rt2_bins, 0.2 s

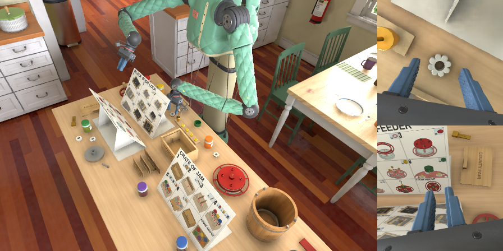R 686 -101 1111, 63 14 -76, 22 -98 0, 15. L 445 151 823, 19 7 -98, 32 -95 -1, 59. Base. Camera 1124 1255 2053, -41 -55 -73, -83 56 5

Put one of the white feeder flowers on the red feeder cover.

0 128 128 128 128 128 128 219 128 128 119 128 128 128 119 128 128 128
